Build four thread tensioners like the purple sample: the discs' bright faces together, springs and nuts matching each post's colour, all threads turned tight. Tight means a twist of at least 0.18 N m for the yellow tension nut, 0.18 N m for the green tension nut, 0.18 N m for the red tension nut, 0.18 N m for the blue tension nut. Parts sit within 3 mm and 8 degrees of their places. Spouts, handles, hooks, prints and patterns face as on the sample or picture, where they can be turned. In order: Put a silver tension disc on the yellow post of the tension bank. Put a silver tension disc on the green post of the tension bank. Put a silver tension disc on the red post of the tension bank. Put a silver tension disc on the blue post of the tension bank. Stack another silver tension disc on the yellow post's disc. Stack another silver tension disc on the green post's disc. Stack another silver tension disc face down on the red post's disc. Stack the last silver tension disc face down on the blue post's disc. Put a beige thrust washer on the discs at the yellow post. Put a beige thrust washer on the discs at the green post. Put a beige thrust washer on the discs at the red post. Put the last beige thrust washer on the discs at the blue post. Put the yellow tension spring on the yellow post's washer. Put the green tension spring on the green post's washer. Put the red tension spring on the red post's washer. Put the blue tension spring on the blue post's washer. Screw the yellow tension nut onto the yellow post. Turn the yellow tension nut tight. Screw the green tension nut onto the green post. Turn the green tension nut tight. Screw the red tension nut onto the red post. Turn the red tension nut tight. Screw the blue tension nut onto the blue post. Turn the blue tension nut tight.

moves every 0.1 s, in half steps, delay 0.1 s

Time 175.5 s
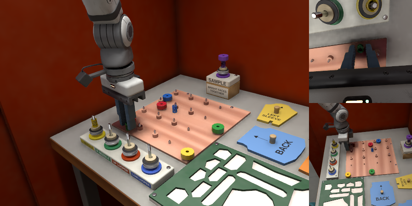C527 R475590399500600500434499575014e462453350

hold
hold
R500498500498500500496
R500488500
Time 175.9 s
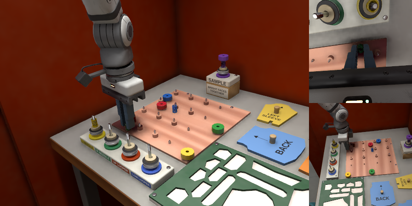C527 R475590399500600500434500575012e462453350

R500474498
R499450496502498500500
R495432487
R485426460500496500500
